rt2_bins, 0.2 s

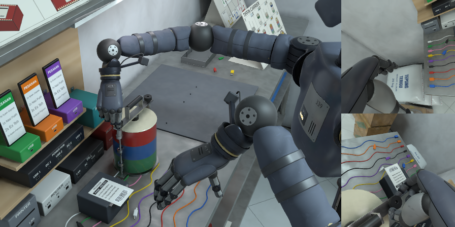R 633 -195 226, -3 -14 -99, 3 99 -14, 13, tips 15 27 124, 16 65 125, 7 44 68, -10 40 60, -21 40 54. L 475 271 375, 0 0 -100, -100 0 0, 96, tips 15 12 123, 21 -106 124, 4 -106 125, -13 -107 122, -28 -104 102. Base. Camera 575 861 973, -8 -82 -56, -100 8 2

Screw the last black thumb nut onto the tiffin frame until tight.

0 128 128 128 126 119 62 255 128 130 127 129 126 127 128 128 127 128 129 127 128 128 127 128 128 128 128 128 128 0 128 128 128 128 128 128 128 128 128 128 128 128 128 128 128 128 128 128
